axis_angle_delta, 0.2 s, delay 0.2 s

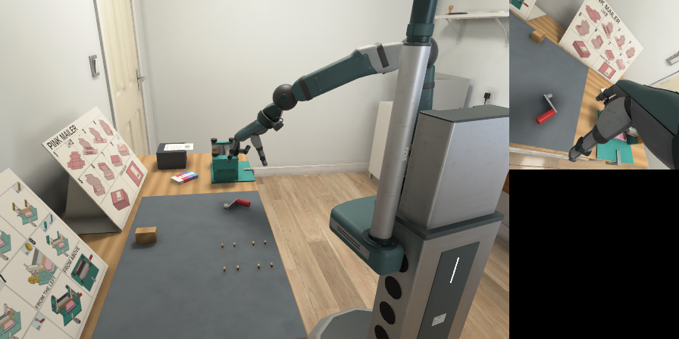R 314 406 137, 2 -1 -100, 53 85 1, 72, tips 15 -13 123, 15 106 124, 6 44 74. Base. Camera -608 740 527, 86 -34 -39, -36 -93 1

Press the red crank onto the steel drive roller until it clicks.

position: -5.5 -0.7 -4.6; rotation: -0.27 -0.30 0.91 16.2; gripper: 7.2; thumb: 0.0 0.0 0.0; index: 0.0 0.0 0.0; middle: 0.0 0.0 0.0
base: 0.0 0.0 0.0
